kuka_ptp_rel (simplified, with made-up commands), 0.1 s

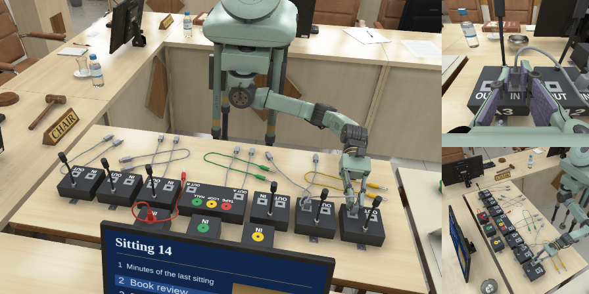R joints -87 81 67 87 94 40 6, 842 415 88, 96 -1 -29, 0 -100 1, 17. Torso joints 432. Base. Camera 1645 162 827, -79 -14 -60, -19 98 1

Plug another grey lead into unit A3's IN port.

PTP_REL {A1 -0.07, A2 -0.21, A3 0.12, A4 0.09, A5 0.10, A6 -0.12, A7 0.07}
GRIP(0.0)
